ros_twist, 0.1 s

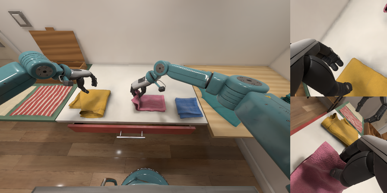R 544 41 186, 1 9 -100, 4 99 9, 1, tips 17 42 122, 20 58 126, 5 57 125. L 542 292 256, 0 1 -100, -94 33 0, 40, tips 15 -20 124, 21 -75 125, 4 -75 125. Base. Head 0 50. Camera 172 0 624, 64 0 -77, 0 -100 0

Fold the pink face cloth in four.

right_twist: {linear: {x: -0.005, y: -0.088, z: 0.037}, angular: {x: 0.23, y: 0.04, z: 0.01}}
right_gripper: {position: 0.000}
right_thumb: {thumb_x: 0.000, thumb_y: 0.000, thumb_z: 0.000}
right_index: {index_x: 0.000, index_y: 0.000, index_z: 0.000}
right_middle: {middle_x: 0.000, middle_y: 0.000, middle_z: 0.000}
left_twist: {linear: {x: 0.000, y: 0.000, z: 0.000}, angular: {x: 0.00, y: 0.00, z: 0.00}}
left_gripper: {position: 0.040}
left_thumb: {thumb_x: 0.000, thumb_y: 0.000, thumb_z: 0.000}
left_index: {index_x: 0.000, index_y: 0.000, index_z: 0.000}
left_middle: {middle_x: 0.000, middle_y: 0.000, middle_z: 0.000}
cmd_vel: {linear: {x: 0.000, y: 0.000}, angular: {z: 0.00}}
head: {pan: 0.00, tilt: 0.00}
